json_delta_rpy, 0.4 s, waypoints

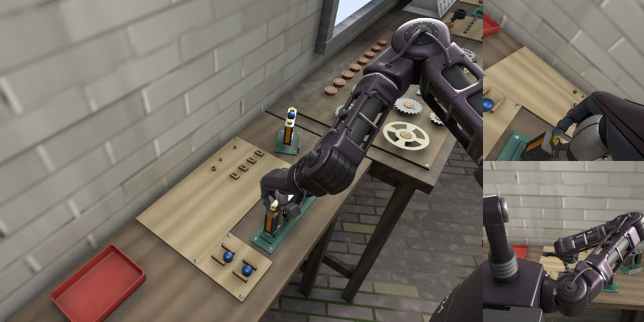R 437 -110 973, 0 0 -100, 99 -15 0, 1, tips 8 29 105, 18 47 106, 6 38 59, -9 35 52, -18 34 47. Base. Camera 223 276 1536, 44 -56 -70, -79 -62 1

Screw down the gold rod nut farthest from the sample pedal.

{"arm": {"position": {"x": -0.4, "y": -0.7, "z": 0.6}, "rotation": {"roll": 0.1, "pitch": 0.0, "yaw": -0.5}, "grip": 0.00, "thumb": {"thumb_x": 7.6, "thumb_y": 9.1, "thumb_z": -3.0}, "index": {"index_x": -3.1, "index_y": -9.4, "index_z": -3.2}, "middle": {"middle_x": 0.0, "middle_y": -0.1, "middle_z": -0.9}, "ring": {"ring_x": -0.1, "ring_y": -0.1, "ring_z": -1.0}, "little": {"little_x": 0.4, "little_y": 0.0, "little_z": 0.2}}, "base": {"forward": 0.0, "left": -0.4, "turn_left": 0.0}}
